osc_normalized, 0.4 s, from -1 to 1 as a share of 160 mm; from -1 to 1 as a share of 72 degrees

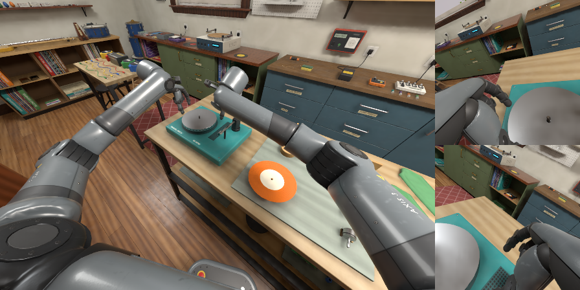R 703 117 139, 3 23 -97, 99 -16 -1, 42, tips 17 6 123, 27 86 125, 6 44 75, -13 40 67. L 703 318 139, 1 -24 -97, -99 -11 2, 42, tips 16 -6 124, 27 -86 125, 6 -44 75, -13 -40 67. Base. Camera 129 20 516, 68 16 -72, 23 -97 0

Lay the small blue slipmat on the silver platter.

[-0.090, -0.522, 0.155, -0.012, -0.003, -0.027, 0.13, 0.000, 0.000, 0.000, 0.000, 0.000, 0.000, 0.000, 0.000, 0.000, 0.000, 0.000, 0.000, -0.040, -0.527, 0.156, 0.015, -0.012, -0.025, 0.13, 0.000, 0.000, 0.000, 0.000, 0.000, 0.000, 0.000, 0.000, 0.000, 0.000, 0.000, 0.000, 0.000, 0.000, 0.000]
